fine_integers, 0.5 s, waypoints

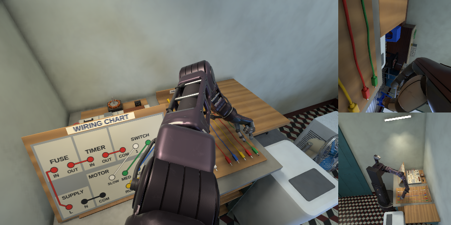R -196 -557 73, -40 70 -59, -86 -50 -1, 11, tips 13 23 104, 12 56 106, 6 37 62, -9 34 56, -18 33 50. Base. Head -80 42. Camera 63 -87 602, 13 -73 -67, -98 -17 0
-19570,-55701,7304,-21332,12159,10662,1111,1283,2274,10425,1241,5625,10562,555,3664,6223,-873,3354,5564,-1810,3291,5006,0,0,0,-13961,7337

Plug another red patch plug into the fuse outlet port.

-20750,-53292,2038,-21025,12339,10968,1094,1276,2282,10425,1228,5600,10559,541,3621,6182,-878,3346,5564,-1786,3293,5012,7,4,1,-13955,7337
